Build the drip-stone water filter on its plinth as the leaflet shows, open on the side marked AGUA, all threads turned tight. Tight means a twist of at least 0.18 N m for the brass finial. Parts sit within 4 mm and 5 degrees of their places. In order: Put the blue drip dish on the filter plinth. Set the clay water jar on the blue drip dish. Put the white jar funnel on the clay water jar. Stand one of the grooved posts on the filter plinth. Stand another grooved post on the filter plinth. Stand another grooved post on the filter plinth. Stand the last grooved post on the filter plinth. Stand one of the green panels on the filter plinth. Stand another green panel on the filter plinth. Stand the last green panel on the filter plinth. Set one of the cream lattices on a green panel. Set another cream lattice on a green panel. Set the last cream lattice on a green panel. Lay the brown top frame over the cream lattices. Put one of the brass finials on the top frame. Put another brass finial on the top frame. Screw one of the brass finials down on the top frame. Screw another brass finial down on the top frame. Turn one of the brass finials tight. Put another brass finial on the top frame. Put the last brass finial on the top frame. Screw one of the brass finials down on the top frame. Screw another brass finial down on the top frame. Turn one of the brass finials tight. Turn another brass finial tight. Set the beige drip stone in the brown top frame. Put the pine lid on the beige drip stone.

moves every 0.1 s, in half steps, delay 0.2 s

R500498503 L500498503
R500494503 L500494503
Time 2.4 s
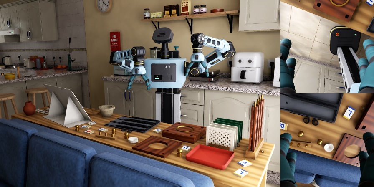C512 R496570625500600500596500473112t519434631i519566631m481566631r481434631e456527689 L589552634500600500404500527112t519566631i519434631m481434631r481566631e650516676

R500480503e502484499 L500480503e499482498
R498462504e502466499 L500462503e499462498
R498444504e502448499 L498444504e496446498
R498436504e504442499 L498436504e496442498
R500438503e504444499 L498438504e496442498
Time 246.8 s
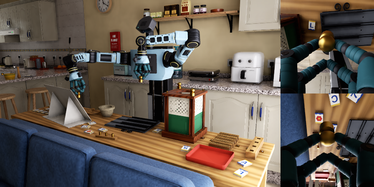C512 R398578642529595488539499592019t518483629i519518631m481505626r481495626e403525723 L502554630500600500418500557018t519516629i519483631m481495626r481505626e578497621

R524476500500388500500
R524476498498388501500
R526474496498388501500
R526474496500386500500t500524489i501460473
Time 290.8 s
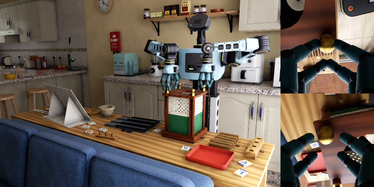C512 R541566597500600500572500569040t518472631i519528631m481526630r481474630e520509672 L597567607500600500573500569019t518517631i519482631m481495627r481505627e673509605

L492496499501556502500e492506497
L492494499500554500500
L491494502500552500500
L491496502500552500500
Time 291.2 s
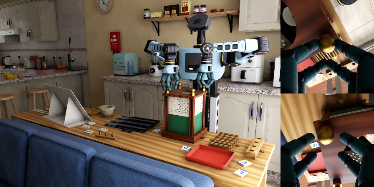C512 R541566598500600500572500569040t518472631i519528631m481527631r481473631e520509672 L595567605500600500594500533019t518517631i519482631m481495627r481505627e672510605

L491496502500552500500
L493496504500554500500
L491496505500554500500
L491496505500554500500
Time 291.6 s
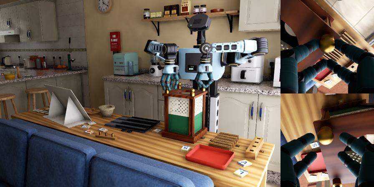C512 R541566597500600500572500569040t518472631i519528631m481527631r481473631e520509672 L594566605500600500600500503019t518517631i519482631m481495627r481505627e670511604

L491496505500552500500e489498499
L492496507500552500500
L492496507500552500500
L492496507500554500500
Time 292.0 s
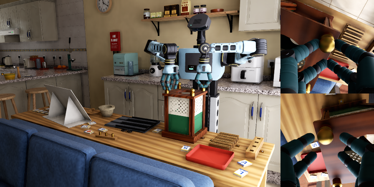C512 R541566597500600500572500569040t518472631i519528631m481527631r481473631e520509672 L592567605500600500596500472019t518517631i519482631m481495627r481505627e669512603

L492496507500554500500
L494496508500554500500
L494496508500552500500
L494494511500552500500
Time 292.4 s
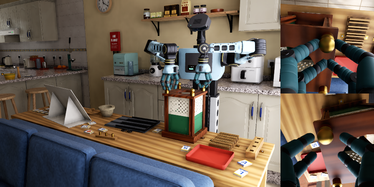C512 R541566598500600500572500569040t518472631i519528631m481527631r481473631e520509672 L591567606500600500583500444019t518517631i519482631m481495627r481505627e667513603

L494496511500554500500e489500499
L495496510500554500500
L496496511500554500500
L496496511500552500500
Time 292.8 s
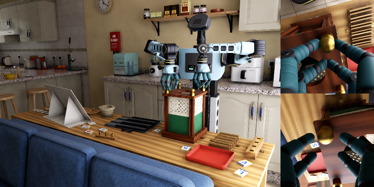C512 R541566597500600500572500569040t518472631i519528631m481527631r481473631e520509672 L590566607500600500562500421019t519517631i519482631m481495627r481505627e666514603

L496496511499552498500
L496494511499554498500
L498496513500554497500
L499496511502548499500i501542472
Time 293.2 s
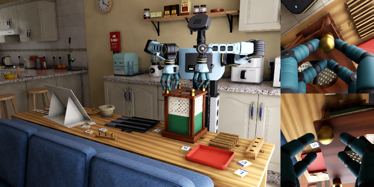C512 R541566598500600500572500569040t518472631i519528631m481527631r481473631e520509672 L589567608500600500535500406019t519517631i519482631m481495627r481505627e666514602

L499496508500536500500
L501498502500490500500
hold
hold
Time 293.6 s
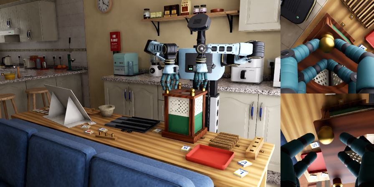C512 R541566597500600500572500569040t518472631i519528631m481527631r481473631e520509672 L589567609500600500508500400019t519517631i519482631m481495627r481505627e665516602

Li501542472
Li501542472
L498496504499504498500i501542472
L495496507497512500500i501542472
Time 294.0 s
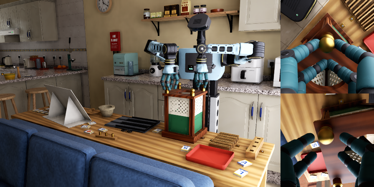C512 R541566597500600500572500569040t518472631i519528631m481527631r481473631e520509672 L589567609500600500517500402019t519517631i519482631m481495627r481505627e665516602

L494494508497522500500i501542472
L495496510500528500500i501542472
L497496508500528500500i502542472
Li502542472
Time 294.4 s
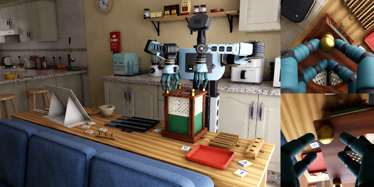C512 R541566597500600500572500569040t518472631i519528631m481527631r481473631e520509672 L589567609500600499512499401019t519517631i519482631m481495627r481505627e664516602

Li502542472
Li502542472
Li502542472
Li502542472
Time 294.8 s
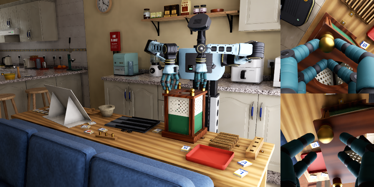C512 R541566597500600500572500569040t518472631i519528631m481527631r481473631e520509672 L589566610500600500501500400019t520517631i519482631m481495627r481505627e664516602

Lt499475488i502539476m500524484r500476484
Lt499488496i501520492m500511494r500489494
L497494503502498499500t500501500i500499500m500499500r500501500
L497494503502494499500t500502500i500497500m500498500r500502500
Rt500498500i500503500m500503501r500496501 L497496503500492500500t500504500i500496500m500496500r500504500
R498482504t500486500i500515500m500515501r500485501 L498498501499492498500t499509499i500491499m500486502r500514502
R500458506t500474500i500526500m500527500r500473500 L500498503499492498500t499510499i500493499m500484503r500516503
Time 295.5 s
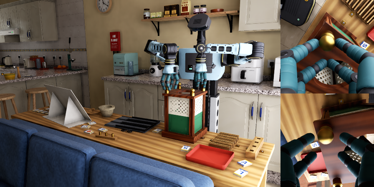C512 R541566598500600500572500569040t518472631i519528631m481527631r481473631e520509672 L588566610500600500502500400024t520520631i519479632m481493627r481507627e664516602

R489446515500502500500t500466500i500534500m500535500r500465500 L501482502t499505500i500496500m500486503r500514503e497488503
R474452531500504500500r500474499 L501458502t499500500m500491502r500509502e497478505
R449480554500508500500 L513438497e509472508
R428506578500512500500 L528430489m500497501r500503501
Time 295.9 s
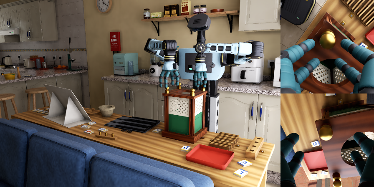C512 R540560599500600500573500569100t518441632i519557632m481557632r481443632e520507672 L588565610501600500507500400040t519529631i519472631m481477630r481522630e664516602

R412528594500514500500 L557448474500500500500i500501500
R408538601500514500500 L584478459
R409544603503514500500 L594506456r500501500
R409546600503514500500 L588522458
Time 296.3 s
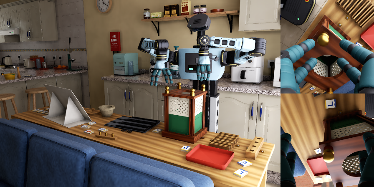C512 R528561611500600499577501564112t518434631i519566631m481566631r481435631e509506683 L594555607500600500507500400039t518527631i519473631m481474631r481526631e668512603

R409546600503516500500 L560522472
R408546601502516499500e453526599 L532514485
R405546601502516499500e462528599
R403546602503514500500e469532598
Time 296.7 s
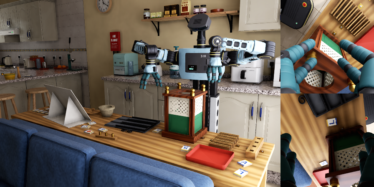C512 R513569627500600499582501557112t518434631i519566631m481566631r481434631e497509700 L607558600500600500507500400038t518527631i519473631m481473631r481527631e681516605

R406548602503514500500e476538597
R408546601501514502500e483540597
R409546600501514502500
R409544600501514502500
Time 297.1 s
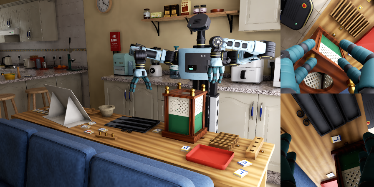C512 R496577643501600499587500550112t518434631i519566631m481566631r481434631e491514718 L607558600500600500507500400038t518527631i519473631m481473631r481527631e683517605

R409546600503514500500
R409546600503514500500
R408546601501516502500
R408546601501516502500
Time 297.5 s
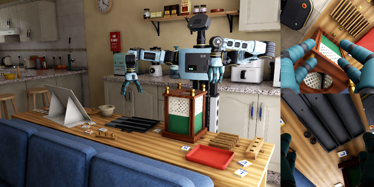C512 R481584659501600499590500543112t518434631i519566631m481566631r481434631e489522734 L607558600500600500507500400038t518527631i519473631m481473631r481527631e682517605

R408546601501516502500
R408546601501514502500
R406544600501514502500
R408544601501514502500
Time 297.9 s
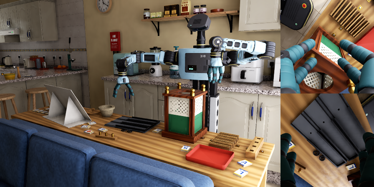C512 R465592675501600499594499534112t518434631i519566631m481566631r481434631e491529746 L607558600500600500507500400038t518527631i519473631m481473631r481527631e682517605

R406544600503514503500
R408546601503516503500
R406544600503516503500
R409544600500516503500
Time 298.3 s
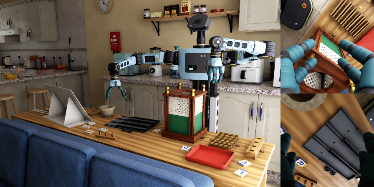C512 R449600692501600499596499527112t518434631i519566631m481566631r481434631e494533753 L607558600501600500507500400038t518527631i519473631m481473631r481527631e682517605

R417538590500512503500
R429532577501510504500
R452520552
R474508528501504504500
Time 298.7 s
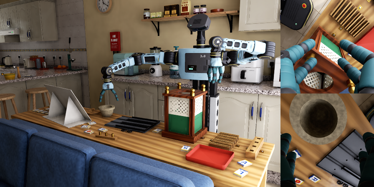C512 R434607707502600499598499518112t518434631i519566631m481566631r481434631e494533752 L607558600501600500507500400038t518527631i519473631m481473631r481527631e682517605

R491502511
hold
hold
hold
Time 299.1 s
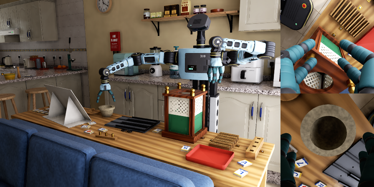C512 R429609712500600500599500516112t518434631i519566631m481566631r481434631e493533750 L607558600501600500507500400038t518527631i519473631m481473631r481527631e682517605

hold
L503500500
R504498499 L503502500
hold
R504498499
L503500500
hold
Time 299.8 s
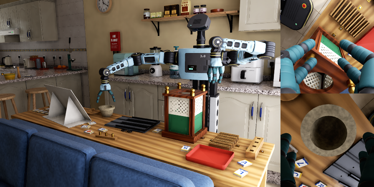C512 R429609712500600500599500516112t518434631i519566631m481566631r481434631e493533750 L607558600501600500507500400038t518527631i519473631m481473631r481527631e682517605

R503498500
hold
Rt500497499i500503499m500503499r500497499
Rt500489494i500512494m500511494r500488494
R503498500t500480488i500521488m500521488r500479488
Rt500477484i500524484m500524484r500476484
Rt500483487i500518486m500518486r500482486
